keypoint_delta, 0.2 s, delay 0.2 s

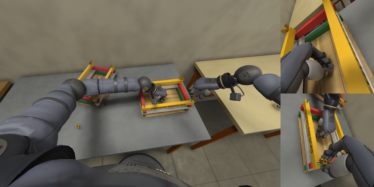R 293 471 323, 0 100 0, -87 0 49, 9, tips 14 32 125, 23 56 126, 6 57 125, -10 42 59, -21 41 53. L 125 597 374, 1 100 1, -95 1 -30, 0, tips 14 -43 124, 23 -50 125, 6 -50 125, -10 -43 56, -22 -42 51. Base. Camera 625, 0 81 59, 100 0 0

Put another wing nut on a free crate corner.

R500513503492500504508500495t502506498i500495498m500498499r500500499l500499499 L498517501494500497502500499t502487495i498506497m500505497r500500500l500500500 B500500500
